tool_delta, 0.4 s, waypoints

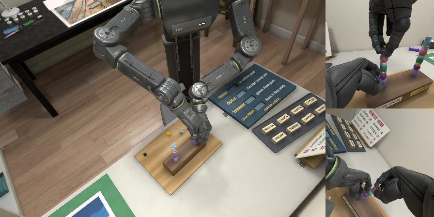R 27 740 490, -2 100 0, 82 1 -57, 5, tips 13 31 103, 20 49 104, 4 49 104, -8 34 52, -17 33 46. L 30 825 493, -47 74 -48, -67 5 74, 11, tips 12 -27 104, 20 -51 105, 5 -50 104, -9 -36 47, -18 -35 43. Base. Camera 906, -10 77 63, 99 13 0

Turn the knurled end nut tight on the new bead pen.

R503500499500502595495t502515494i498492497m500493497r499500497l500501497 L500500500500500500489t501490497i498507497m500503499r500500500l500500500
